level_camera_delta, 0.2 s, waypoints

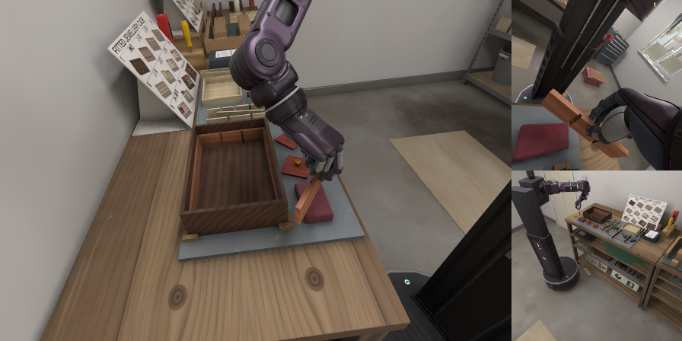R 86 310 325, 3 100 -1, 84 -3 -54, 5, tips 12 29 105, 20 46 105, 6 47 105, -9 35 47, -18 35 43. Base. Camera 1319, -5 68 73, 100 7 0

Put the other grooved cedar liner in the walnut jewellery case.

R465500508499534501495t500509497i499497499m500496498r500499501l500500500 B500500500
